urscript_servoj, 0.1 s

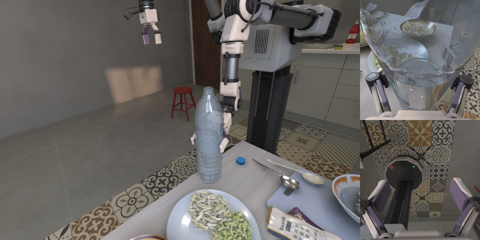R joints 154 0 90 0 -64 0, 565 -249 427, 0 0 -100, 0 -100 0, 96. L joints 109 -19 102 38 68 2, 688 206 155, 91 33 -25, 34 -94 0, 79. Torso joints 672. Camera 991 507 469, -51 -72 -46, -78 62 -9
servoj([2.6839, -0.0001, 1.5644, -0.0004, -1.1160, 0.0003]) # right
rq_move(0) # right
servoj([1.8992, -0.3372, 1.7833, 0.6645, 1.1783, 0.0311]) # left
rq_move(44) # left
set_torso([0.672])

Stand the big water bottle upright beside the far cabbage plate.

servoj([2.6858, 0.0011, 1.5674, -0.0007, -1.1147, -0.0001]) # right
servoj([1.8776, -0.3304, 1.7704, 0.6584, 1.1877, 0.0292]) # left
rq_move(70) # left
